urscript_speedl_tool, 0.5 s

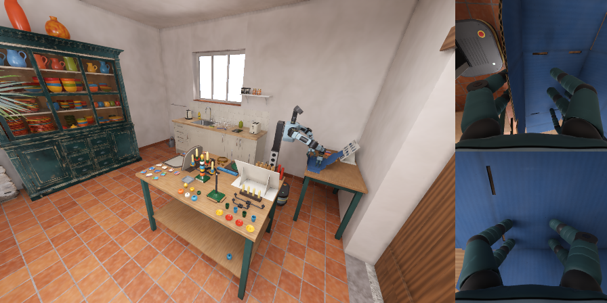R 1273 940 1819, 0 100 0, 53 0 85, 56, tips 19 -36 131, 19 36 131, -19 38 131, -19 -36 131. L 1254 899 1986, 12 98 -18, 84 -20 -51, 52, tips 19 37 131, 19 -32 131, -19 -34 131, -19 36 131. Base. Camera 958, 2 40 92, 100 -5 0

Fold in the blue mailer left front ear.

speedl(in_tool([0.000, 0.001, 0.000, 0.00, 0.00, 0.00]), a=5) # right
rq_move(122) # right
set_thumb([0.000, 0.000, 0.000]) # right
set_index([0.000, 0.000, 0.000]) # right
set_middle([0.000, 0.000, 0.000]) # right
set_ring([0.000, 0.002, -0.001]) # right
speedl(in_tool([0.172, -0.014, 0.027, 0.30, -0.27, -0.04]), a=5) # left
rq_move(127) # left
set_thumb([0.000, 0.000, 0.000]) # left
set_index([0.000, -0.009, 0.000]) # left
set_middle([0.000, 0.000, 0.000]) # left
set_ring([0.000, 0.000, 0.000]) # left
set_base([0.000, 0.000, 0.000])
